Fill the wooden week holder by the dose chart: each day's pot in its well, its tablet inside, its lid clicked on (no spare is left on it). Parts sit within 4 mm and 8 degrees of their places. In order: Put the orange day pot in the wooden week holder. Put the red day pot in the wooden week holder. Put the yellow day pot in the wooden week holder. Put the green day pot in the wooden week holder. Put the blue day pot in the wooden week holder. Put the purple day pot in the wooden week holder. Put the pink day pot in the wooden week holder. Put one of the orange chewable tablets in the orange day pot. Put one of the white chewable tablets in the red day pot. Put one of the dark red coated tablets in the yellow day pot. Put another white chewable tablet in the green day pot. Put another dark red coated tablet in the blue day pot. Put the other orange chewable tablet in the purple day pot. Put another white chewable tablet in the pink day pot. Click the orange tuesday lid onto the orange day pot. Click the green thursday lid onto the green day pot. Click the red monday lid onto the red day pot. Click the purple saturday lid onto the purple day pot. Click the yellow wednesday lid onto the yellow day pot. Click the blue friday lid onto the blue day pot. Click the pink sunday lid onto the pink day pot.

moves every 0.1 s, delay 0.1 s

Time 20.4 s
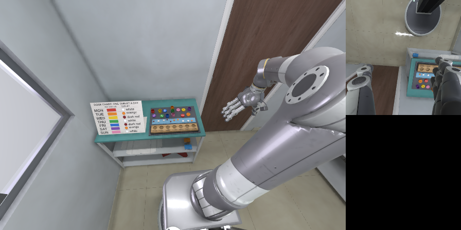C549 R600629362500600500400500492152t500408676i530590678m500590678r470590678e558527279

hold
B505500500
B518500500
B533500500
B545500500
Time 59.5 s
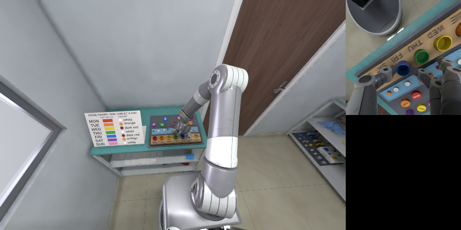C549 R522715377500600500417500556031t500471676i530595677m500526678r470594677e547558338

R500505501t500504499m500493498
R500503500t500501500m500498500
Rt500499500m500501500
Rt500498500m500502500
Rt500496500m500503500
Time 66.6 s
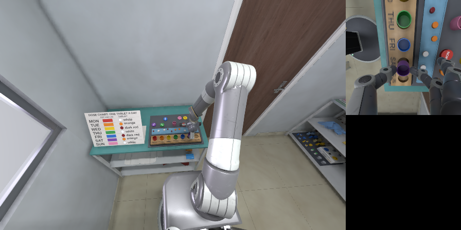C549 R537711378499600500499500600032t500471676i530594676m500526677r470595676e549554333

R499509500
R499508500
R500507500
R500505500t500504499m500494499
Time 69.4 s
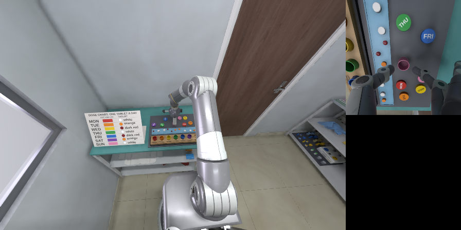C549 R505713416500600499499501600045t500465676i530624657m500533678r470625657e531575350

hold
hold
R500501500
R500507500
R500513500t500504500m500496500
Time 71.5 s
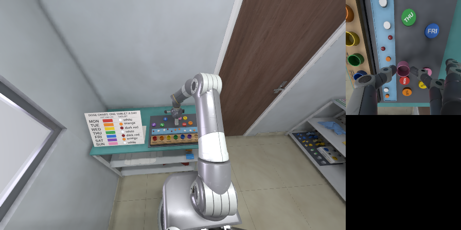C549 R511710411500600500499500600032t500471675i530610668m500526678r470607670e534569346

R541498471i500497502r500496502
R542500470t500505499i500495503m500492498r500495502
R542500469i500494503r500494503e528486485
R542500469t500506499i500495503r500494503e528488485
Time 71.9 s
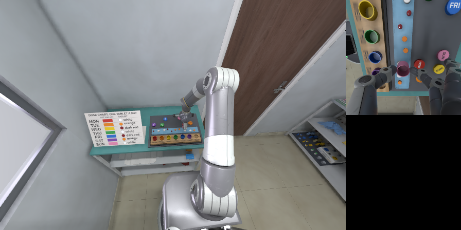C549 R529708397500600501499499600031t500471675i530607670m500526678r470602673e544560340

R541500470i500495503e524489485
R537500473i500494503r500497502e520490487
R532500477i500496502r500498501e517492488
R523500484e512496492
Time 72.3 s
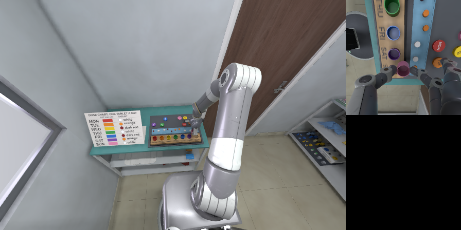C549 R546708384500600501499499600031t500472676i530600674m500526678r470596676e555555333

R513500490i500498501e507498495
R505500495e502499498
hold
hold
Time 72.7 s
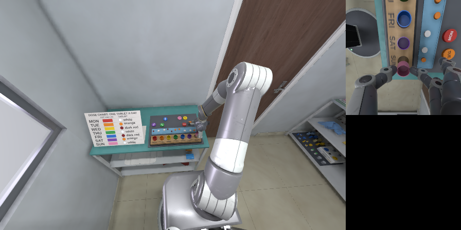C549 R553708379500600500499500600031t500472676i530597676m500526678r470595676e559553330

hold
hold
R498506500
R495511500
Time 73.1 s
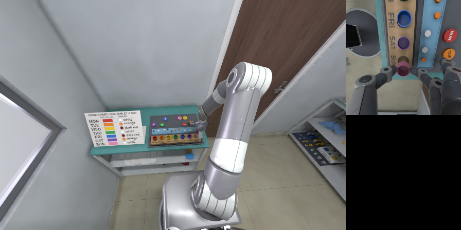C549 R553708379500600500499500600031t500472676i530597676m500526678r470595676e559553330

R496512500
R498510500
R499509499
R500508500
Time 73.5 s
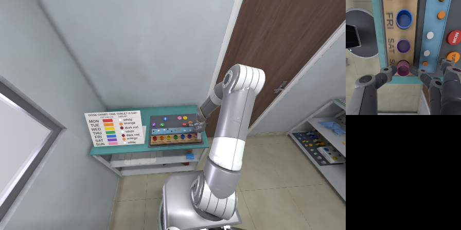C549 R551714379500600500499500600031t500472676i530597676m500526678r470595676e558556333

R501507500
R500505500t500504499i500499500m500493498
R500503500t500501500m500498500
R500502500t500499500i500501500m500501500
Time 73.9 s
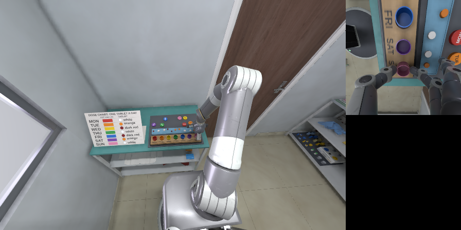C549 R551716379500600500499500600031t500472676i530596676m500526678r470595676e557558335

Rt500498500i500501500m500502500
Rt500497500m500504500
Rt500495500m500504500
Rt500494500i500513492m500506500r500514492
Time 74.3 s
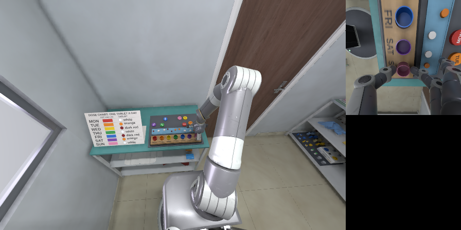C549 R551717379500600500499500600036t500470676i530597676m500529678r470595676e557559335

Rt500494500i500520487m500505500r500519489
R500496500t500495500i500520487m500505500r500520488
R500491500t500496500i500515489m500501500r500517488
R500484499t500499500i500510492m500499500r500511491
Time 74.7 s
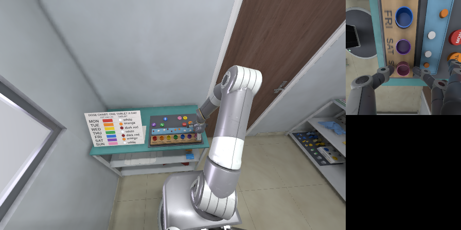C549 R551715379500600500499500600047t500464676i530616664m500534678r470614665e557558335

R500479499t500501500r500508494
R500482500i500504497
R500490500
Rt500501500
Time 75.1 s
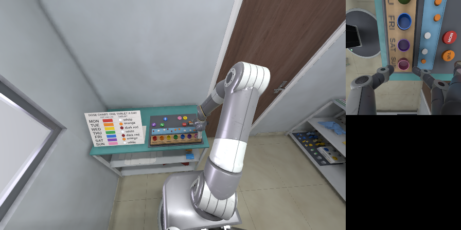C549 R551708379500600500499500600046t500464676i530625657m500533678r470625657e557553330

R500499501
hold
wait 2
Rt500493503m500507502
Rt500475506m500524505
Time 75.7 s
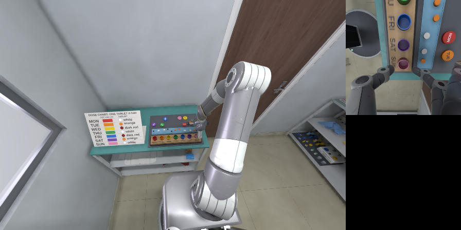C549 R551707379500600500499500600045t500464676i530625657m500533678r470624657e558553330

Rt500458504m500543503
Rt500454499m500546498
Rt500466496m500535495
hold
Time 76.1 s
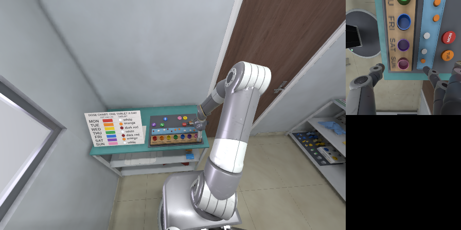C549 R551707379500600500499500600119t500429682i530625657m500572683r470624657e558553330

Rt500487496
Rt500492497
Rt500500498m500497500
R497500501500499501500t500511499m500489500
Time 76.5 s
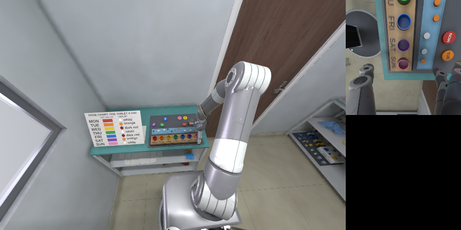C549 R551707379500600500499500600152t500408677i530625657m500590678r470624657e558553330

R494500502500497501500t500511499m500489499
R489500504501495500500t500510499m500490499
R484500507501494500500t500508499m500490499
R479500509501492500500t500508500m500488500
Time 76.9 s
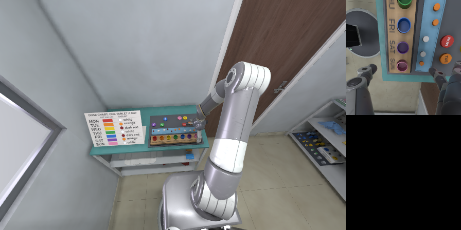C549 R549707380499600501495499600135t500419676i530625657m500578678r470624657e557553330

R477500510501490500500t500507500m500488500
R476500510502490500500t500507500m500487500
R475500510502490500500t500507500m500488500
R475500510502490500500t500507500m500487500
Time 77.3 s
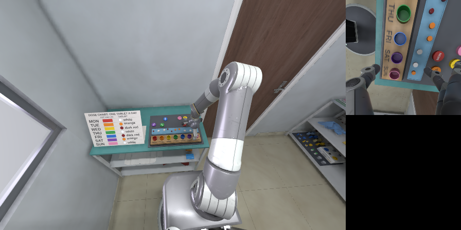C549 R539707384499600502481498598112t500428676i530625657m500563678r470624657e553554332

R476500511501490501500t500508499m500487500
R476499511501490501500t500509500m500488496
R476500510502490501500t500510500m500488490
R475500510502490501500t500510500m500487483
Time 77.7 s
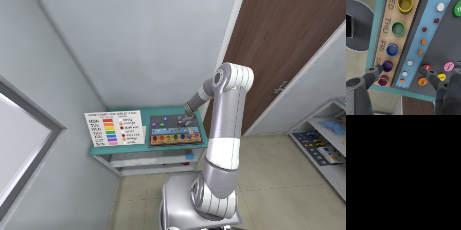C549 R528707389498600504466496594088t500436676i530625657m500548677r470624657e549556335

R476500511502490500500t500510500m500488486
R476500510501490500500t500510500m500489492
R475502510501490501500t500511494m500490498
R477508510501490501500t500512489m500494499
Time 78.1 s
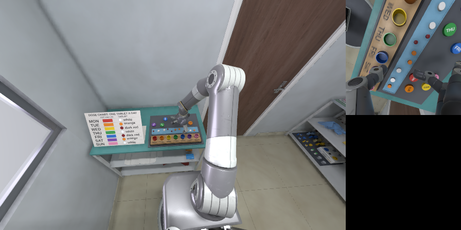C549 R517707394497600506451493587062t500447676i530625657m500532661r470624657e545558338

R480514509501491501500t500512485m500495500
R484520507501494501500t500513486m500496500
R488522505501496501500t500510491m500497500
R494518503t500508496
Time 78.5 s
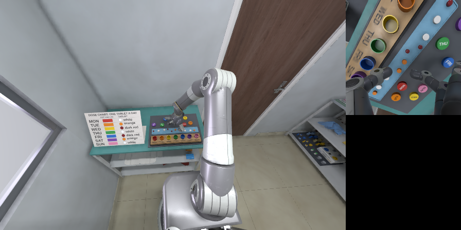C549 R508713398495600506440492580038t500463662i530625657m500525660r470624657e541565343

R499511500501499500500t500505500
R500505500t500505501
R500501500m500499500
Rt500504499i500498502m500496498r500498501
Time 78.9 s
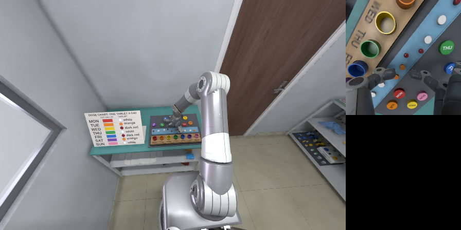C549 R506719399495600507438491578029t500471658i530625657m500523660r470624657e539569346

Rt500500499i500500499m500499500r500500499
Rt500502499i500499501m500497499r500499501
Rt500501501i500502498m500502501r500502498
Ri500504496
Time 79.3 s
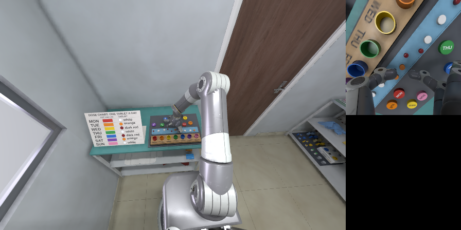C549 R506719399494600507438491578023t500474657i530622660m500521659r470624657e539569346

Ri500503497
R500500500t500501500i500503497
R500506500
R501513501t500504500i500503497m500497500
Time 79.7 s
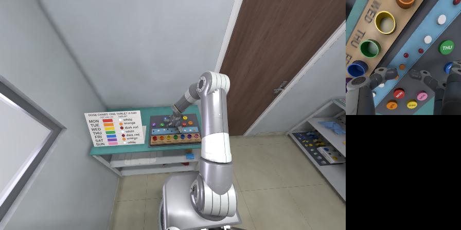C549 R506719399494600507438491578024t500475658i530622659m500522660r470624657e539569346

R501514501t500505500m500495500
R500512500t500505500
R500507500t500504500i500503497m500495500
R500503499t500503500m500495500
